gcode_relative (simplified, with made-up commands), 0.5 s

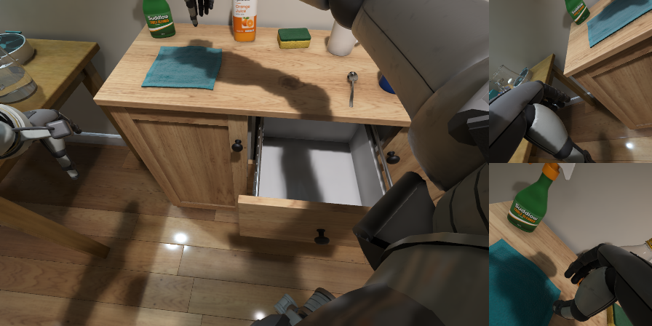R 850 -336 930, 4 -3 -100, 76 -64 5, 33, tips 13 16 105, 18 62 105, 3 62 105, -10 63 102, -23 64 92. L 677 40 872, 4 -1 -100, -95 31 -4, 81, tips 13 10 103, 18 -89 104, 3 -89 105, -11 -90 102, -24 -88 86. Camera 305 -45 1185, 43 -35 -83, -63 -77 0

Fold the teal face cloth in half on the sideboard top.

T1 G91 G1 X47.9 Y-6.4 Z-41.7 A4.6 B-1.7 C-1.2 S33.4
